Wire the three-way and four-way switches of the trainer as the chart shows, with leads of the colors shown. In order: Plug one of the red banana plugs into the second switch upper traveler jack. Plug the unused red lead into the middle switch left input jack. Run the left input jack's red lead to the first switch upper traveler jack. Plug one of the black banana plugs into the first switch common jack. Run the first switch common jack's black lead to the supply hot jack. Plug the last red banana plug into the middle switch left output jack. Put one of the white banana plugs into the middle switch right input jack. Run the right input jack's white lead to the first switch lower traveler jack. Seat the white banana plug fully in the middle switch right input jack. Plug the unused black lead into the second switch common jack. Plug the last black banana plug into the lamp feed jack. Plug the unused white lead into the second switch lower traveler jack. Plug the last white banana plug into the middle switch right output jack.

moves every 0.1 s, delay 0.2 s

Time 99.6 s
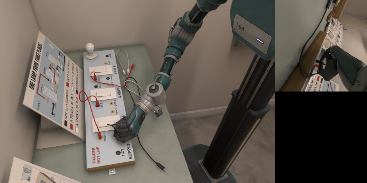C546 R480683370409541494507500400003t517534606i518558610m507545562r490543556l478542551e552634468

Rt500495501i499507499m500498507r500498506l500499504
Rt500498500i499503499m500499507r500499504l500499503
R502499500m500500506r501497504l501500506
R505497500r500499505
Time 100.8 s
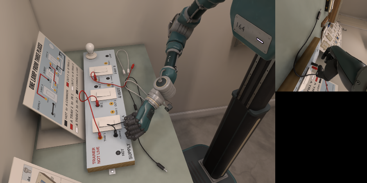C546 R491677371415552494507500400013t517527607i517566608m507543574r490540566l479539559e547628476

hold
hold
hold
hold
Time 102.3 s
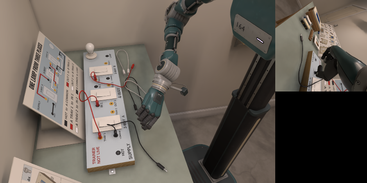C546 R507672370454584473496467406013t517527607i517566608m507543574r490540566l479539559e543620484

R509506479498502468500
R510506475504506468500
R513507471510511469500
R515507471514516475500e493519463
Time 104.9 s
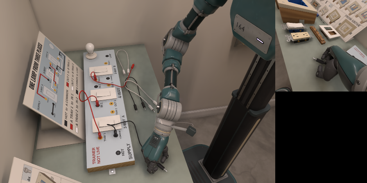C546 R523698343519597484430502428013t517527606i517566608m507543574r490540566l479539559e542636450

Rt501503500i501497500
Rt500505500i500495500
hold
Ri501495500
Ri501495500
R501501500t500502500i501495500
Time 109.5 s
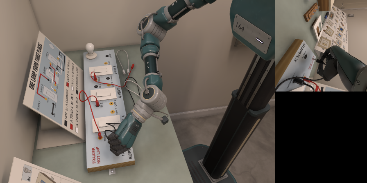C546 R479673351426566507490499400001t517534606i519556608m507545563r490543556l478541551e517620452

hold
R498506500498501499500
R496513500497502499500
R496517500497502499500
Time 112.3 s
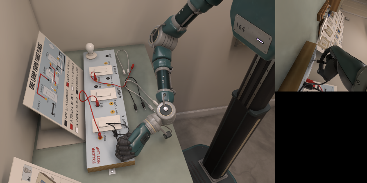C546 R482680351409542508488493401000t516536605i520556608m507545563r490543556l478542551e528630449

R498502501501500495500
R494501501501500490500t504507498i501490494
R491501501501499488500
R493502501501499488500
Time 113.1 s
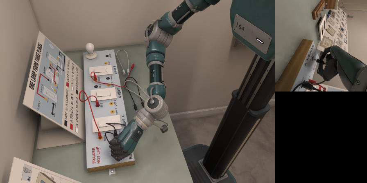C546 R478681351422562507489497401000t518535606i521555608m507545563r490543556l478542551e522625451

R497502500
hold
hold
R501500500500500500500
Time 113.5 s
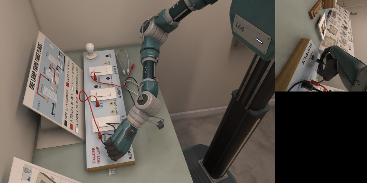C546 R477682351429570507489499401001t518535606i521555608m507545563r490543556l478542551e519622451

R501501500
hold
hold
R502500499500500504500
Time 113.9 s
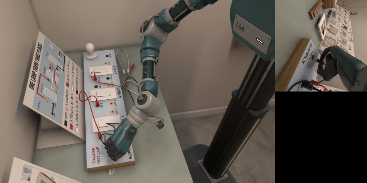C546 R477682351429570507489499401001t518535606i521555608m507545563r490543556l478542551e518622451

R503500498500501508500
R504501499
R504502500500500503500
R504503500
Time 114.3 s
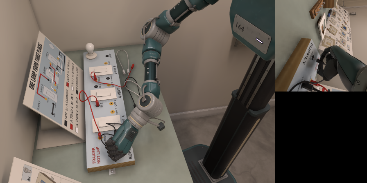C546 R477681351425565508488498401001t518535606i521555608m507545563r490543556l478542551e521624450

R505504501t503508496
R507502502500500502500
R509501502500500505500
R511501501501500509500e508506499
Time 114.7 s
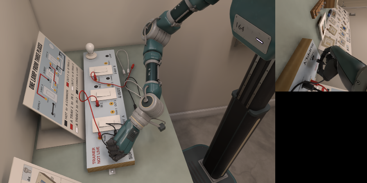C546 R478681351424564507489497401000t518535606i521555608m507545563r490543556l478542551e522625451

R513501499502500514500
R513503498502500516500
R511504498502500516500
R507504499501500511500
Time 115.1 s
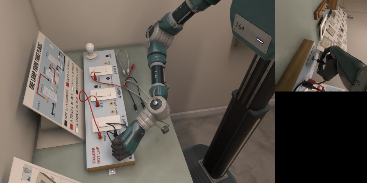C546 R481680351414550508489497401000t518535605i521555608m507545563r490543556l478542551e526628450

R504504500
hold
hold
R501500500
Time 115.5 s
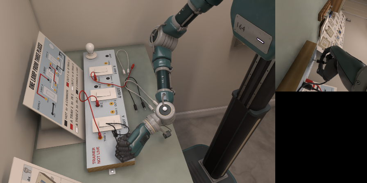C546 R482680351409541508489496401000t518535605i521555608m507545563r490543556l478542551e528630448

R502498500
R502498500
R504499500
R504500500t501505498i499494496
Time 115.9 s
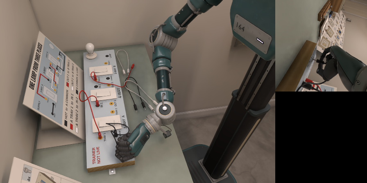C546 R482679351410542509489497401000t519535606i521555608m507545563r490543556l478542551e528630449

R503502499t500503499i498496497
R502503499
R501503499i500496498
R501502499
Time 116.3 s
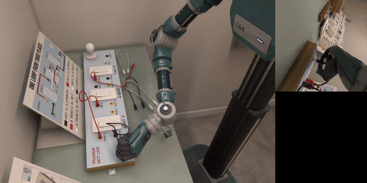C546 R483680351409541509489497401001t519535606i519556608m507545563r490543556l478542551e529630449

hold
Ri501495497
Rt501504499i501494497
Rt502507497i502492495m500499501
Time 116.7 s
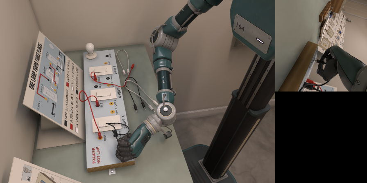C546 R483681351409541509489497401001t518535606i519556608m507545563r490543556l478542551e529630448

R498501500t502512494i503487492r500500501l501499501
R495502501t503519489i504482487
R496503501t503519489i504481486l501500500
R499505500t503520489m500501499r500500499
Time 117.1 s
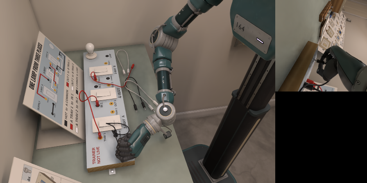C546 R482681351409542509489497401000t518535605i519555607m507544564r490543557l478541552e529630448

R502505500
R504505501i504481487
R503503501
hold
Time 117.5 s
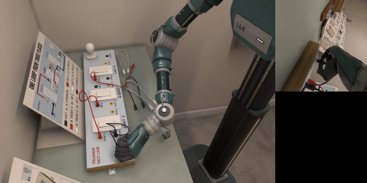C546 R482682351409541509489497401000t518536605i519555607m507545563r490543556l478542551e529631448

R502502501
hold
hold
R500504501
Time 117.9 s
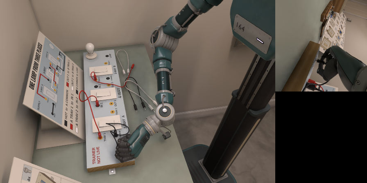C546 R482682351409541509489496401000t518536605i519555607m507545563r490543556l478542551e529631448

R499506502
R500508503
R501511504
R502513504
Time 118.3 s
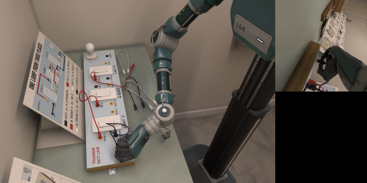C546 R482683351409541508489496401000t517536605i519555607m507545563r490543556l478542551e529631448

R503513505
R502510505t503519488r500501499
hold
hold
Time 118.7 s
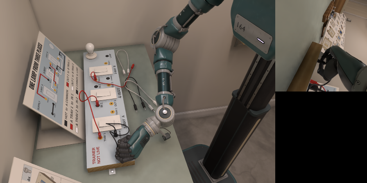C546 R482684351409541508489495401000t516536605i519555607m507545563r490543556l478542551e530631448

hold
R500502501t504517490i504481488e496498500
R499497499t504515492i504484490
R499497499t503513493i503486491
Rt502512494i503487493
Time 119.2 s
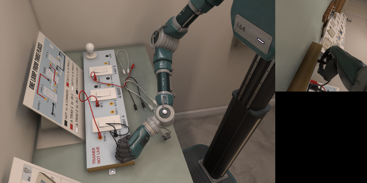C546 R482684351410542508489496401000t517536605i519556608m507545563r490543556l478542551e529631448

Rt501511494i502488493
Rt501510495i502489494
Rt501508496i501491495
Rt500503499i498496498
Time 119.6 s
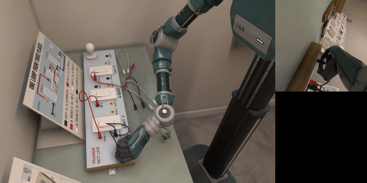C546 R482683351409542509489497401000t518536605i522556608m507545563r490543556l478542551e529631448

R500500500t499500500i497500499
Rt500499500i500501500
Rt500498500i500501499
Rt499497500i499502500
Rt499494500i498507499m500499502r500499501l500499501
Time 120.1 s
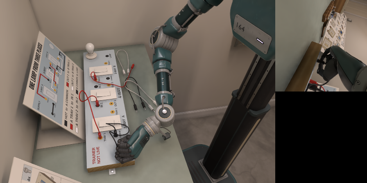C546 R482684351409542509489497401002t518535606i519558608m507545563r490543556l478542551e529631448

Rt500492501i498510500m500499505r500499502l500500503
Rt500496501i499507500m500500506r500498506l500499503
Rm499500506r500499504l501497504
R503499499t500501500m499500505r500498506l501498505
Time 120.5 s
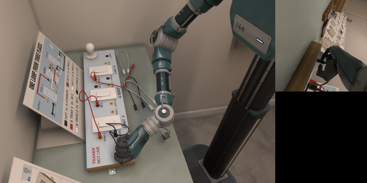C546 R481683351409541509489497401013t517527606i517566608m507544566r490542557l478541553e529631448

R506497499m500499505r500499505l500500503
R510495499l500500503
R516493498500500498500
R521492498499500496500
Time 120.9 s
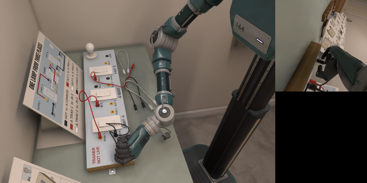C546 R483683351409541509489497401013t517527606i517567608m506544573r490540565l479540558e529631448

R524488498499500493500
R524485498499500490500
R519482498499500488500
R513481498500501489500
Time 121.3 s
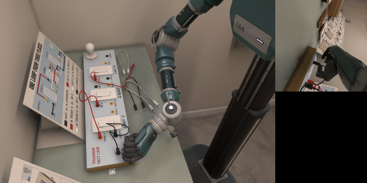C546 R491679351413549508489496401013t517528606i517567608m507544574r490540566l479539559e531631450

R507487498500500493500
hold
R502499500
hold
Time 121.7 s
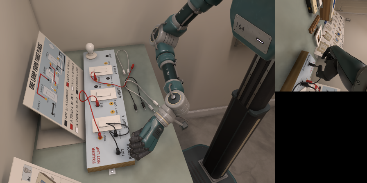C546 R496673350420560508489497401013t517528606i517567608m507544574r490540566l479539559e529630452

hold
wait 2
R501500499
hold
hold
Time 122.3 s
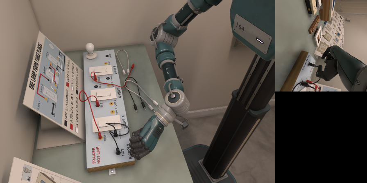C546 R496673350420560507489497401013t517528606i517567608m507544574r490540566l479539559e529630452

R507497503
R514494508499500498500e501498509
R524490518497500492500e502494522
R530486528495499487500e503488535
R531484540494499482500e502479548
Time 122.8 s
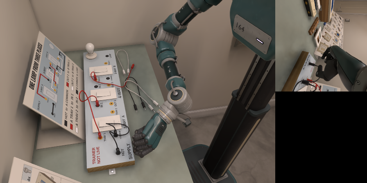C546 R501671354423563506489496401013t517528606i517567608m507544574r490540566l479539559e530629456

R528484547494499479500e499469556
R522487551495498478500
R517489551496497479500
R512492551498496480500
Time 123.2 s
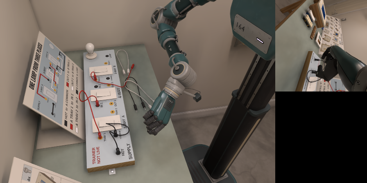C546 R513665372443582498489490401013t517528606i517567608m507544574r490540566l479539559e530617478

R509494550499495481500
R504496548501493483500
R501498545502492485500
R499498537501493489500
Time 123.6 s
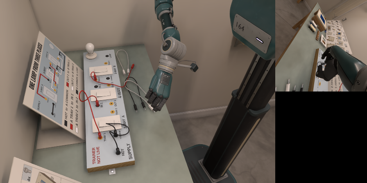C546 R518663393467594493495491401013t517528606i517567608m507544574r490540566l479539559e529592498

R498499528501494492500
R499500522501495494500
R499501519501495495500
R499501517502495496500
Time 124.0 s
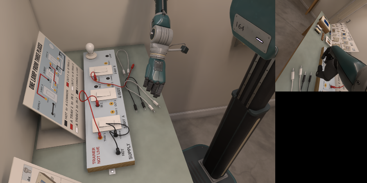C546 R518663406481598492504492400013t517528606i517567608m507544574r490540566l479539559e530575504

R499501514502495496500
R499501513501496496500
R499501513501496497500
R499501516502494497500
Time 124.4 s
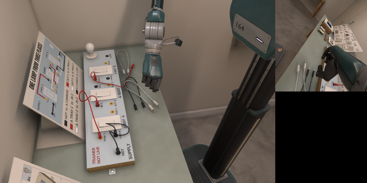C546 R517663413487599492511494401013t517528606i517567608m507544574r490540566l479539559e531570506

R499502519502492496500
R497502523502491495500
R496503528503488494500
R492505536504483493500
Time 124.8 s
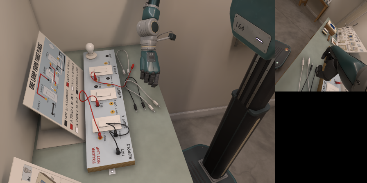C546 R516664421494600494522495402013t517528606i517567608m507544574r490540566l479539559e533566507

R489507544504479492500
R485508549505475492500
R482511551506472493500
R479514552507471494500
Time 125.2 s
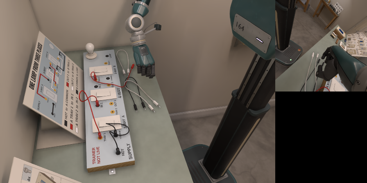C546 R512667439506600499548496412013t517528606i517567608m507544574r490540566l479539559e532566507

R478516551508470495500e479517485
R477519549508469496500
R476523547509468497500
R480529540509470497500
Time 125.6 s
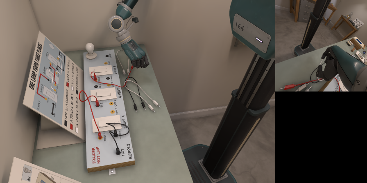C546 R502673461511599510580498440013t517528606i517567608m507544574r490540566l479539559e525572502

R484532532508474498500
R490527519505484500500
R496519509
R500511503
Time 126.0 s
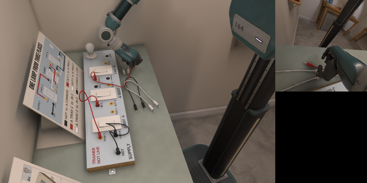C546 R494685475509597521595498470013t517528606i517567608m507544574r490540566l479539559e517582493

hold
hold
hold
hold
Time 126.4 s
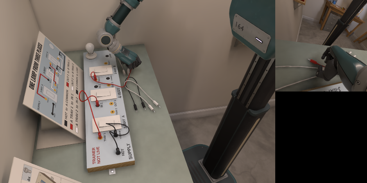C546 R494688476508597523596499471013t517528606i517567608m507544574r490540566l479539559e517584492

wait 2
R504505504t500501500i500499500
R506512508499499500500t501504499i501496498m500500499r500500499l500500499
R507517509t500501499i500498499m499500500r500500501l500500501
R506518507t501504499i501496499m500500499r500500499l500500499
R505514504t500499500i500500501m500500501r500500501l500500501
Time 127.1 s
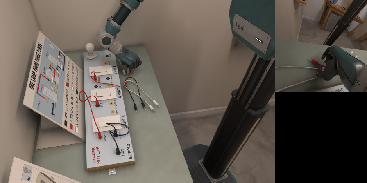C546 R495692478508597522596499472010t517530606i518565607m507544573r490540565l479539559e517586491

R503510502t500503499i500496499m500500499r500500499l501500499
R502505500t500499501i500501501m500500501r500500501l501500501
Rt500499501e497500497
Rt500498502l500500501
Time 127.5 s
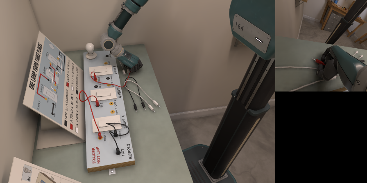C546 R496698480508597522596499472007t517531605i518562607m506543573r490540565l479539559e517589489

Rt500498502i499502501
hold
Ri499502501
Rt500498501
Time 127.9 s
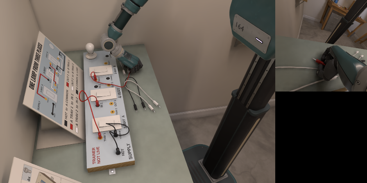C546 R497697479507597522596499472009t518530606i518564608m506543574r490540566l479539560e516588489

R501501500499500500500t500503501i500497501
Rt500504500i501495500
hold
Rt500503500i501495500
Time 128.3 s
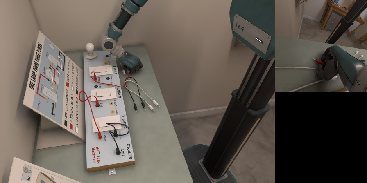C546 R497697479507598521596499472008t518531606i518563608m506543574r490540566l479539560e516588489

R502501499i500495500
Rt500502500i500495500
Rt500501499i500498499
Rt500505497i501495497m500500498r500500498l500501498
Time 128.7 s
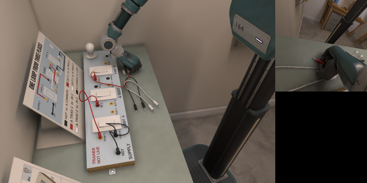C546 R496697480507598521596499472002t518533606i518558608m506544574r490540566l479539560e516588489

Rt501509496i502491495m500500497r500500497l501500497
Rt501509496m500500497l501500497
R502499499t500506498i501494498m500500497r500500497l501500497
R502497500t500503499i500497499m500500497r500500497
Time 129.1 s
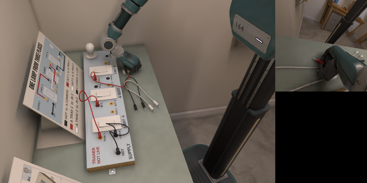C546 R496698480507598521596499472001t518534605i519556607m506544572r490540564l479539558e516588489

R502494500i500496499m500500497l500501498
R501491499t500504498r499501498
R501488499t500504499i501495498
R501484499t500505498m500501498r500501498l500501499
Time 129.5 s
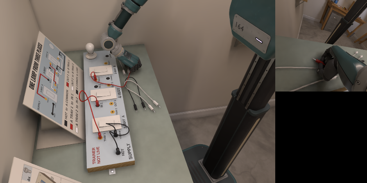C546 R497696480507598521596499472000t518535606i519556608m507544568r491540561l479540555e517587490

R502482499r500501498l500501498
R502482499m500500497r500501498
R502484500t500504498m500500498r500501498
R501490500m500500498l500500499
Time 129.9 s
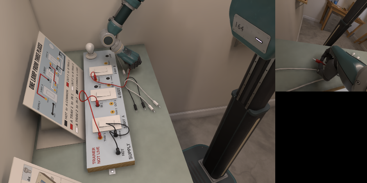C546 R496690480507598521596499472000t518535606i519556608m507545566r490541559l479541553e518583494

hold
hold
hold
hold
